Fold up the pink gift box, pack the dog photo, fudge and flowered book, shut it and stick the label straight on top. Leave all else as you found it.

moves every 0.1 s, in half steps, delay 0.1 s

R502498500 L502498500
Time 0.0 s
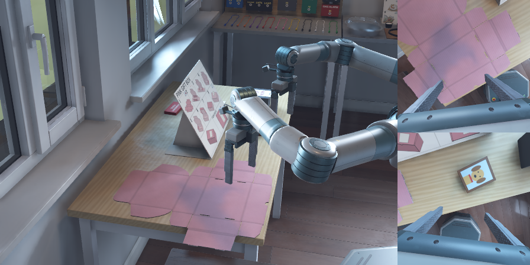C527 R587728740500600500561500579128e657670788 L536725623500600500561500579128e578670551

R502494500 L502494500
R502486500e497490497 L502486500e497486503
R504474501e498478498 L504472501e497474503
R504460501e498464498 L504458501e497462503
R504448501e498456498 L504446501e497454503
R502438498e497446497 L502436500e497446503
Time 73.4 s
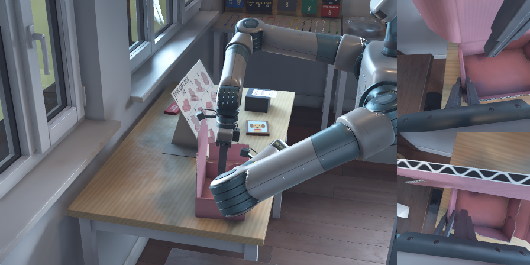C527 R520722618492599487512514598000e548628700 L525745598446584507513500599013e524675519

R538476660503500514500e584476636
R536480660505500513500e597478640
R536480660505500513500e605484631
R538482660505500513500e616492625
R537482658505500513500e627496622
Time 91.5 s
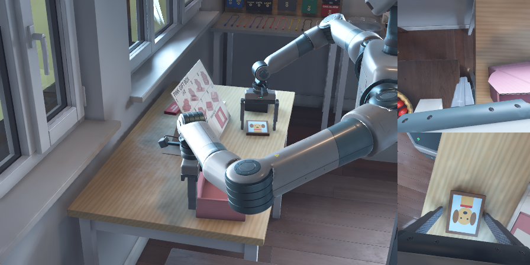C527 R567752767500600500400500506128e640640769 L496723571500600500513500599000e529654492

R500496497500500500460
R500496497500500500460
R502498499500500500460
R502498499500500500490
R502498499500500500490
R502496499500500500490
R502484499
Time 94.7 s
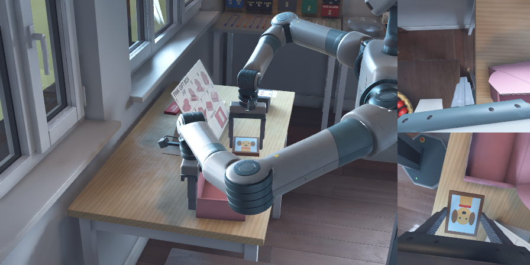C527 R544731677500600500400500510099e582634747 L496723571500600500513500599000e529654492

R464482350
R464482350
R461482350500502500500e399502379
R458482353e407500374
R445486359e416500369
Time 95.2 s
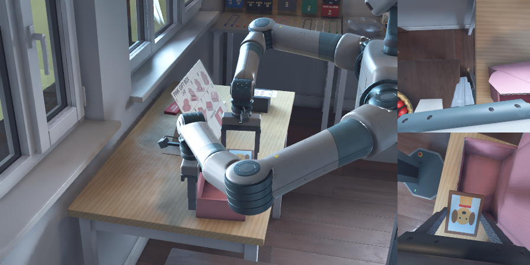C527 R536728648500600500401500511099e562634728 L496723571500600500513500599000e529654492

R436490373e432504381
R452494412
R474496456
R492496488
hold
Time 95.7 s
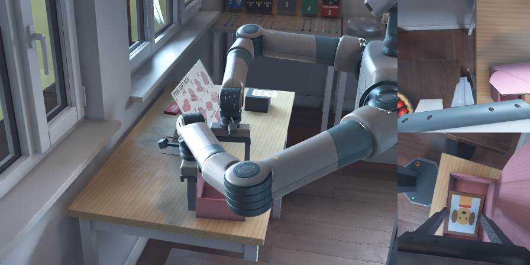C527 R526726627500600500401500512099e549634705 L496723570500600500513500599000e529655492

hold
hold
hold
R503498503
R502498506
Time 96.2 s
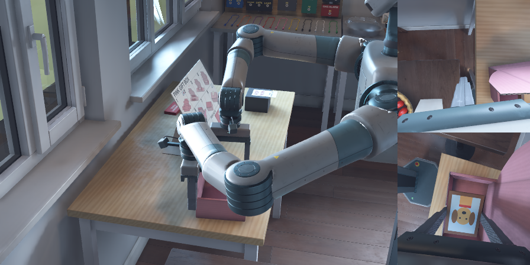C527 R526726627500600500401500512099e549634705 L496723571500600500513500599000e529655492

hold
R504498505
hold
hold
hold
R498536501
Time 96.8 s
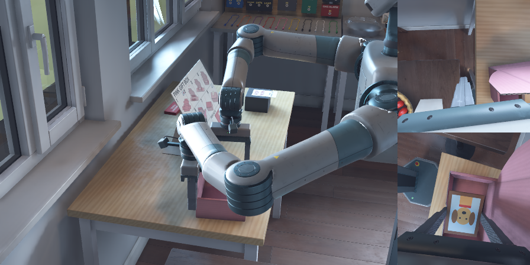C527 R526726628500600500401500512099e549635706 L496723571500600500513500599000e529655492

R494574502
R491604502
R490606504e498572486
R494586502e499556487
R498562501e501538492
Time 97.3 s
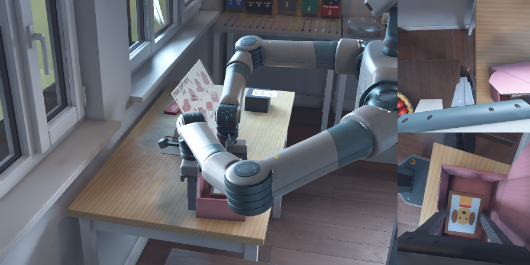C527 R524745628501600500401501512099e549647703 L496723571500600500513500599000e529654492

R503540500
R503526500
R501514502
hold
hold
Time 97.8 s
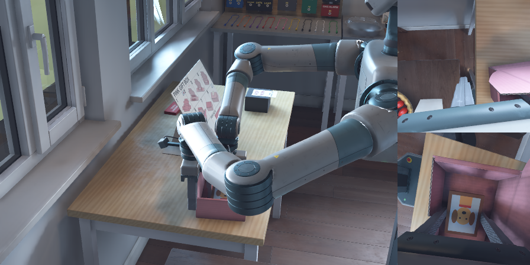C527 R524751628500600500401500512099e549651702 L496723571500600500513500599000e530654492

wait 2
R503498500
R503498500500500500514 L497498476
L486498430
L477498387
L475498362
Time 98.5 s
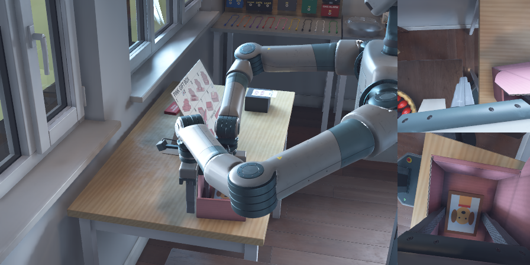C527 R524751628500600500401500512113e549651702 L494723561500600500513500599000e534654486

R503470500 L474498355
R501420502 L472498357e558484427
R508374506 L472496357e557482434
R521354511 L474496358e555482441
R546366528 L479496382e542488457
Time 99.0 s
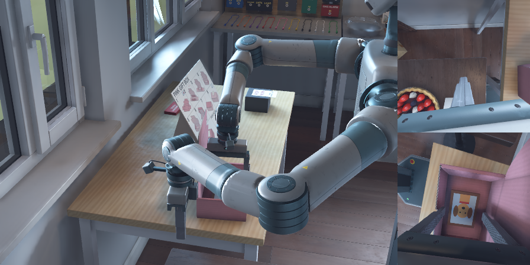C527 R525735628500600500401500512113e549640706 L488723530500600500513500599000e547650469

R573390553500500500500 L488496428e523492477
R584416586
R573434617 L500498497
R555442638
R543448646e601466621
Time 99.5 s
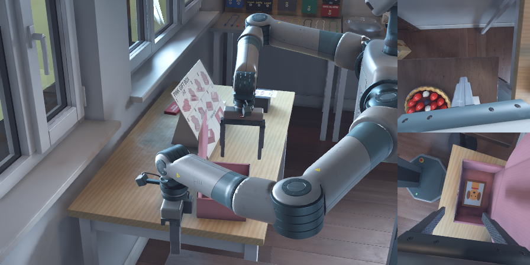C527 R539716647499600500401499512113e562627726 L486723521500600500513500599000e551649465

R531458620e590472599
R519474574
hold
hold
hold
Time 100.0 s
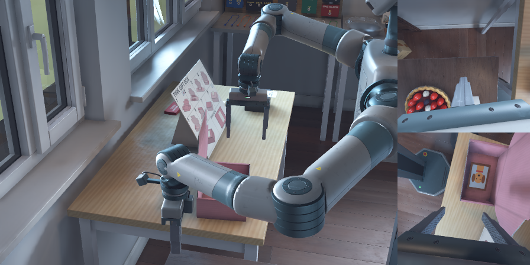C527 R543710662500600500401500512113e574623739 L486723521500600500513500599000e551649465

hold
hold
hold
R503498503 L503496503
R503498503 L503494503
hold
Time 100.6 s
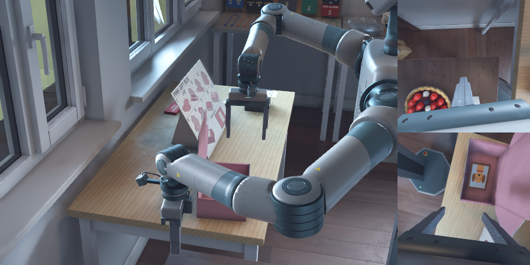C527 R543710662500600500401500512113e573623739 L486723521500600500513500599000e551649465

hold
hold
hold
B501498501
B502491504
R503500503 L503498503 B504480508
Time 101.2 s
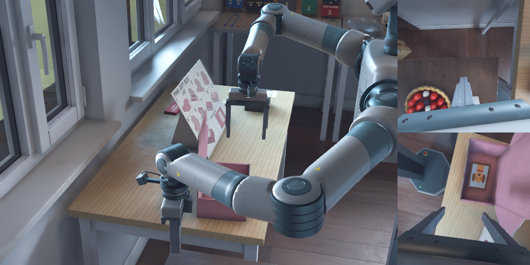C527 R543710662500600500401500512113e573623739 L486723521500600500513500599000e551649466

B507469512
B510460516
B512451520
B514444523
B515440525
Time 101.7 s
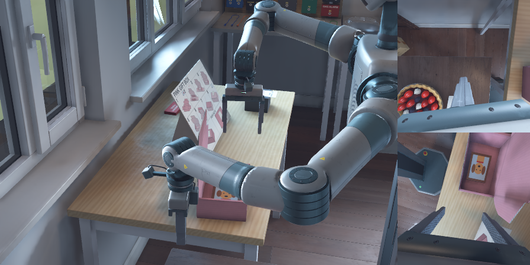C527 R539710675500600500400500507113e567623753 L490722531500600500508500600000e557649479

B516436526
B517434527
B517434527
B516435526
B515438525
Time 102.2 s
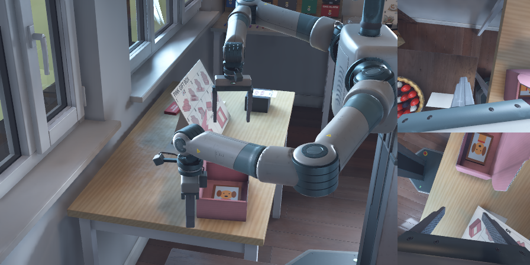C527 R530710701500600500400500496113e547623784 L496723553500600500497500600000e569649511

B514443523
B513450521
B511458517
B508467514
B505477509
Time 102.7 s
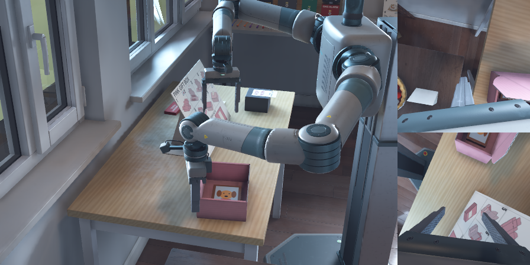C527 R521710720500600500401500488113e533623802 L499722570500600500490500599000e575649531

B503488505
hold
hold
hold
hold
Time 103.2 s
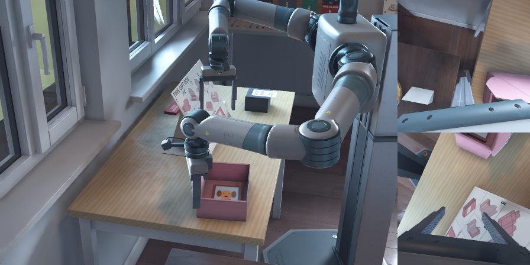C527 R520710722500600500401500487113e531623804 L499723571500600500488500599000e575649533

hold
R523496553498502501500
R543492602496506500500
R553486642494510501500
R548482655494512501500e639508649
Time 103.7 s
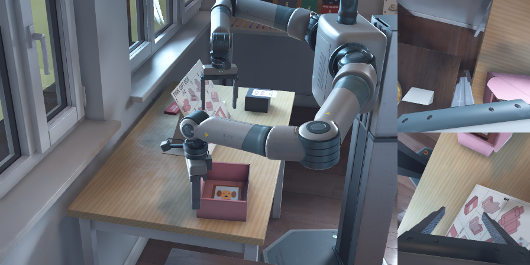C527 R523709732500600499401500489113e541624818 L499723571500600500488500599000e575649533

R541482659494512501500e655512639
R538482658493512499500e668520625
R538482658493512499500e678528611
R538482658493514499500e683534593
R537482659494514501500e681536573
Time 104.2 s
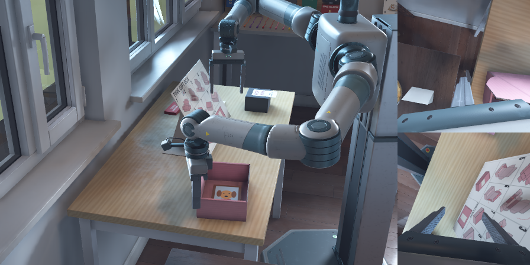C527 R532706766499600493400499498113e579629846 L499723572500600500488500599000e575649533

R532482659494514501500
R524486661494514501500
R512492658493514499500
R484506652493514499500
R453520641494516501500
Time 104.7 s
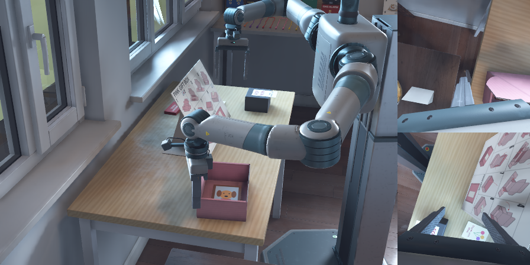C527 R537703796497599487400498507113e608636854 L499722572500600500488500599000e575649533

R415538611494514501500
R384552580496514502500
R363562552496512502500
R354564539496514502500e366480472
R352564531495514503500e361486466
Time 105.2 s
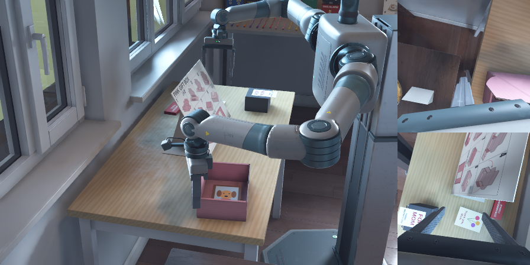C527 R516713820496598481402500518113e598636853 L499722572500600500488500599000e575649533

R351564529493516504500e355490455
R350564523493516504500e355506446
R349560512495516503500
R355546476497512504500
R371530441497508504500
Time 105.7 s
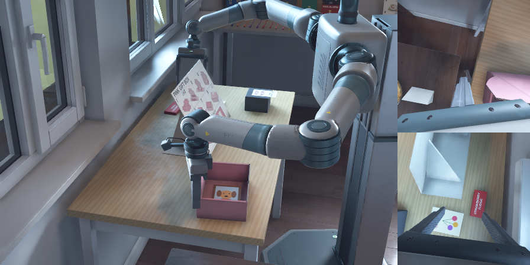C527 R489726826494597476404501528113e575636844 L499722572500600500488500599000e575649533

R413514439
R455504460 L504498498
hold
hold
hold
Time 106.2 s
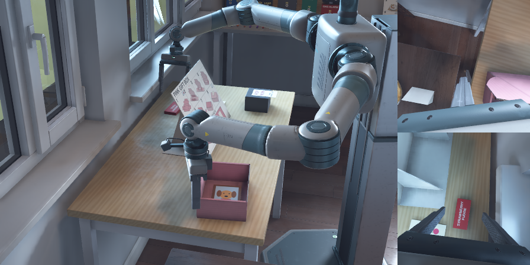C527 R471730817492596475405501531113e558639835 L499722572500600500488500599000e575649533

hold
hold
hold
R502498495
R502498495
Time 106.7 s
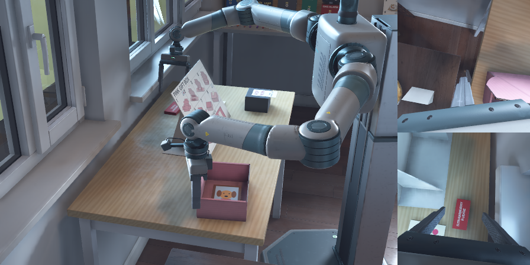C527 R471730817492596475405500531113e558639835 L499723572500600500488500599000e575649533

hold
R501498497
hold
hold
hold
E509500
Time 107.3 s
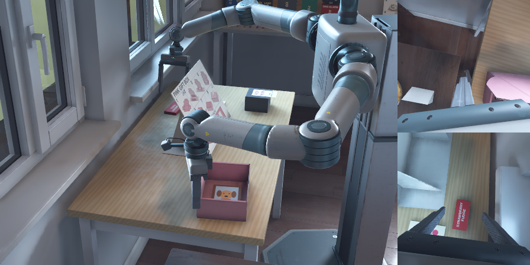C527 R471730817492596475405500531113e558639835 L499722572500600500488500599000e575649533

E532498
E560495
E579494
E578494
E555496
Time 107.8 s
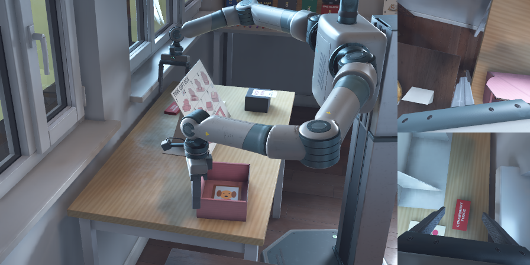C527 R471730817492596475405500531113e558639835 L499722572500600500488500599000e575649533

hold
hold
hold
hold
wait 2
R504524502500502500487e491508493
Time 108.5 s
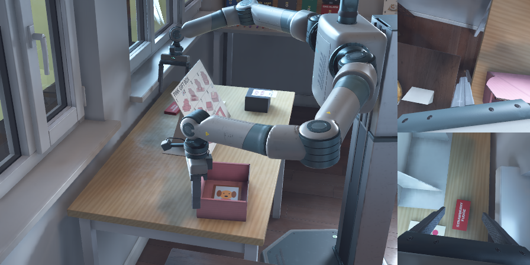C527 R471730817492596475405500531113e558639835 L499722572500600500488500599000e575649533

R506548501e491520491
R508570503e487528487
R508574503500502500500
R508572503
R506568501
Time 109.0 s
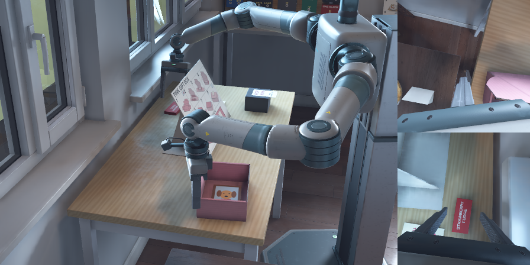C527 R472742817492596475405501532100e556645833 L499722572500600500488500599000e575649533

R504556500
R502542500
R500522500
hold
hold
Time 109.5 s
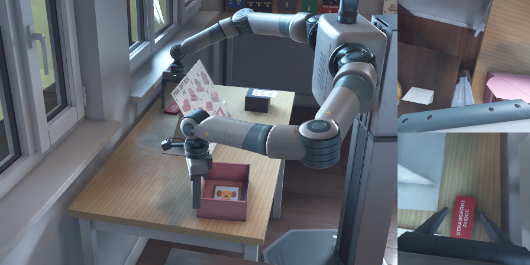C527 R472752817492596475406501533100e555650831 L499722572500600500488500599000e575649533

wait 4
R504496500
hold
hold
hold
R502498500500500502460
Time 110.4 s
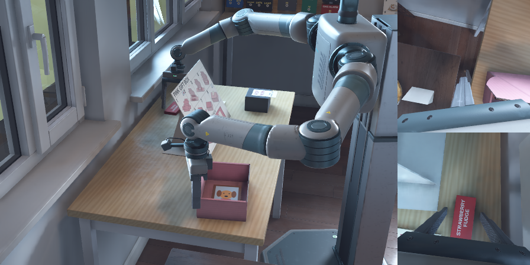C527 R472752817492596475406500533100e555649831 L499722572500600500488500599000e575649533

R502498500500500502460
R502498500500500500460
R502498500500500500460
R502498500500500500490
R502498500500500500490
R502496500500500500490
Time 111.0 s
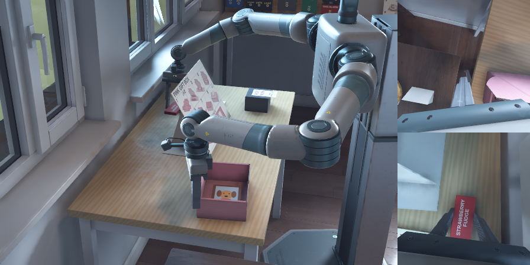C527 R472752817491596475406500533059e555649832 L499722572500600500488500599000e575649533

R502486500
R502470500
R502442500
R502424500e507458509
R502434500e503464506
Re498480500
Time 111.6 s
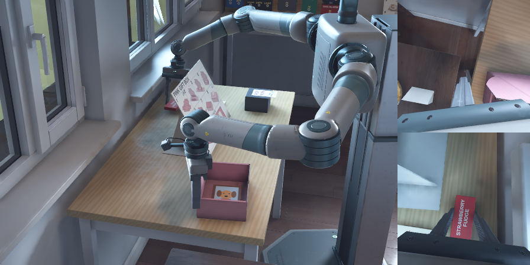C527 R472744818491596475406500533059e557645833 L499722572500600500488500599000e575649533

hold
hold
hold
hold
R487456467
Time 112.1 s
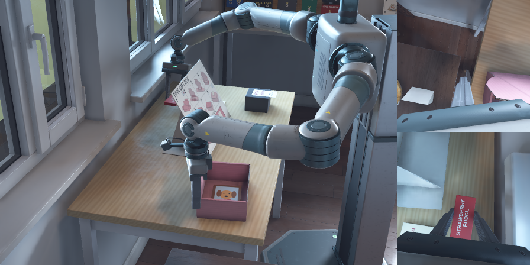C527 R472740818492596475406500533059e557643834 L499723572500600500488500599000e575649533

R474414434
R470380406500496500500
R481372399e480442484
R491370398500494500500e482434483
R495368398
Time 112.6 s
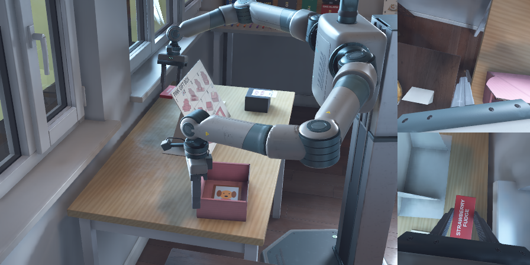C527 R468721803492597475405500532059e555632832 L499723572500600500488500599000e575649533

R497370398500496500500
R499370396500496498500
R505376391500494498500
R512384385e473442464
R525396377500494500500e477442466
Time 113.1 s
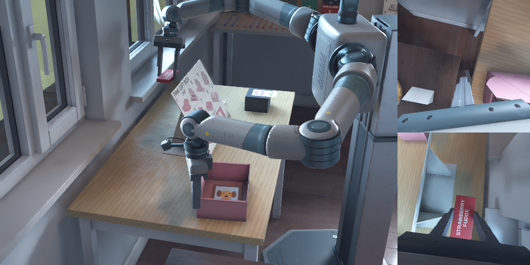C527 R467697783492597475404500529059e552622828 L499722572500600500488500599000e575649533

R539408372e479444466
R555428367498494500500e483452469
R568446364e483462471
R580468364498494498500e483466471
R591484366e481470470
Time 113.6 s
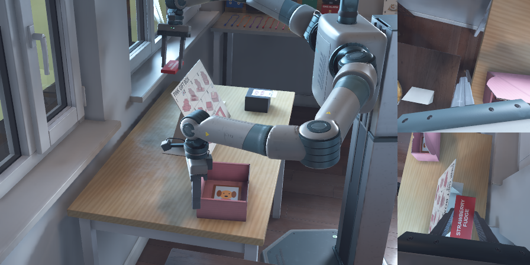C527 R475679755493597475403499526059e549610822 L499723572500600500488500599000e575649533

R597498369498496498500e477474466
R601506369498496500500e472476460
R603508371498494500500e468474451
R603510371
R601512371500496498500
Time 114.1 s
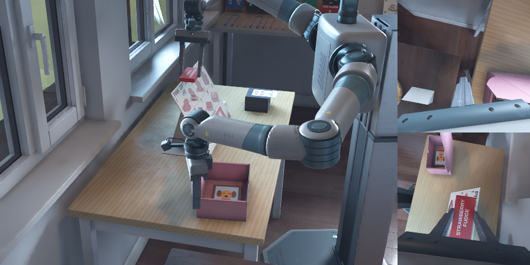C527 R497678723493597475402499522059e543602812 L499723572500600500488500599000e575649533

R597514369498496498500e448476412
R595522367498496498500e445474400
R589530368498494498500e442480387
R583542366e439490373
R573554365498494500500e438504361
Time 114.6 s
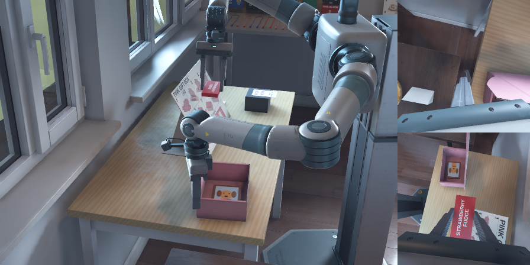C527 R517683695495597475402500519059e531596790 L499723572500600500488500599000e575649533

R563568366e439520355
R555578369498494500500e445532350
R545588372e449548352
R535594374498496500500e457560351
R529600377498496500500e465572354
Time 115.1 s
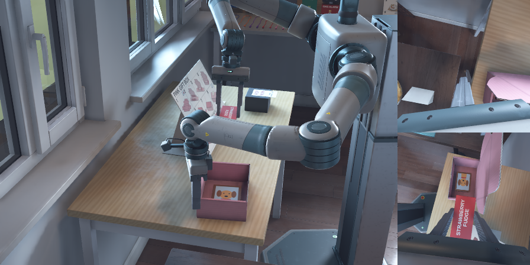C527 R529699666496597475401500516059e520602758 L499723572500600500488500599000e575649533

R526604379498494500500e474582360
R521604378e484588361
R513598376498496502500e494588364
R485576371498496502500e503582375
R461550375e509572395
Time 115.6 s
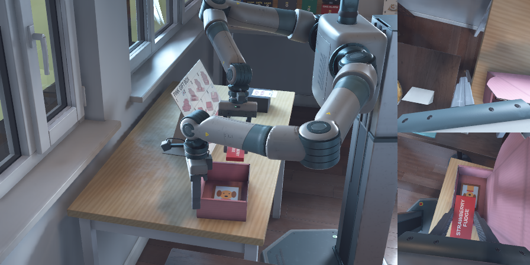C527 R533721640497597475401501513059e517619728 L499723572500600500488500599000e575649533

R458524411e510544429
R474508454e505524467
hold
hold
hold
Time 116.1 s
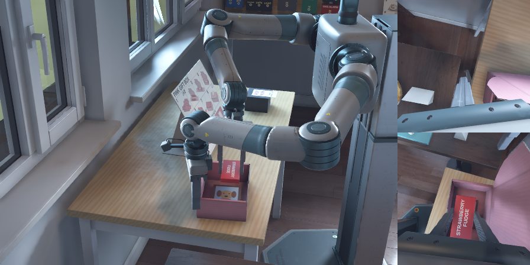C527 R527725625497597474401500512059e518624720 L499723572500600500488500599000e575649533

hold
hold
hold
R500498504
hold
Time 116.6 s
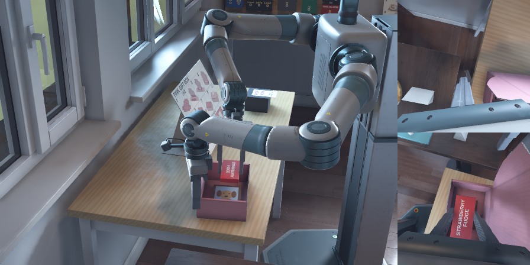C527 R527725625497597474401500512059e518625720 L499723572500600500488500599000e575649533

hold
hold
R499526508
R497556514
R493584515
R491590511e499564490
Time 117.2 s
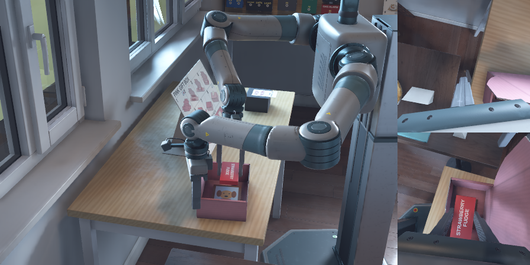C527 R527731627497597474401500512059e518630720 L499723572500600500488500599000e575649533

R495576507
R498556502
R500536502
R502524502
R502514502
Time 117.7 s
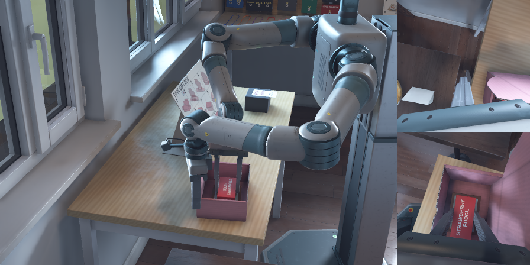C527 R525745627497597474401500512059e518638719 L499723572500600500488500599000e575649533

hold
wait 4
R502496504
hold
R502496504
hold
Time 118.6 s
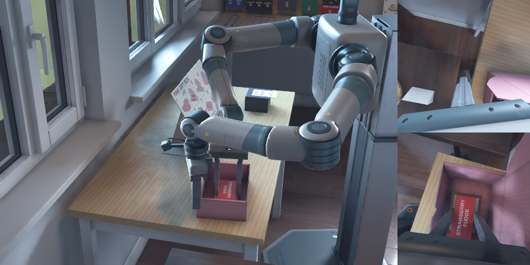C527 R525747628497597474401500512059e518640719 L499723572500600500488500599000e575649533

hold
R502498502500500500514
hold
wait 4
R503470510
R504422522
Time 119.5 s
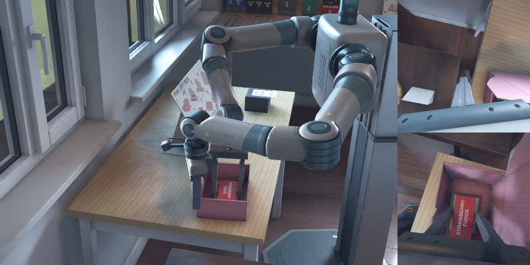C527 R525747628497597474401500512073e518639719 L499723572500600500488500599000e575649533

R519388536e493412539
R546384546
R562412569502494500500
R555446602502484502500
R538476633504476502500e491460603
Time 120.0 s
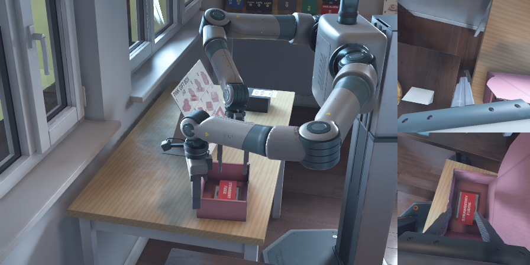C527 R531728635497597474401499511073e517624726 L499723572500600500488500599000e575649533

R522490655506472501500e493466623
R514496661506472501500e499470627
R510496662506472501500
R510496660506472501500
R508496660508472501500
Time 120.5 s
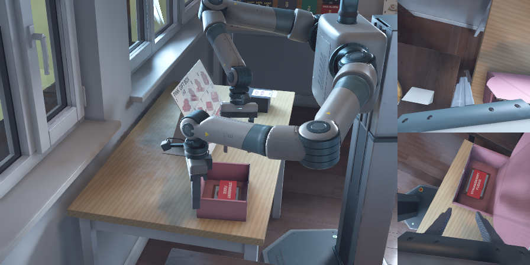C527 R536725669499597477401497490073e516615758 L499723572500600500488500599000e575649533

R508494660506470503500e532470634
R510494662506470503500e542472635
R510494662506470503500e552498654
R510496662508472501500e561534673
R508496662508472501500e579556686
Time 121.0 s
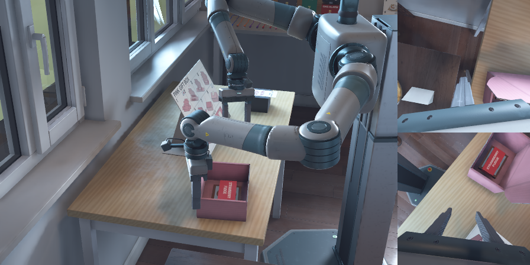C527 R537723702501598481405495469073e526613790 L499723572500600500488500599000e575649533

R508496662506472501500e596552678
R508496660506472503500e611552669
R510496660506472503500e624540654
R508496660508470503500e635546643
R508496660508470503500
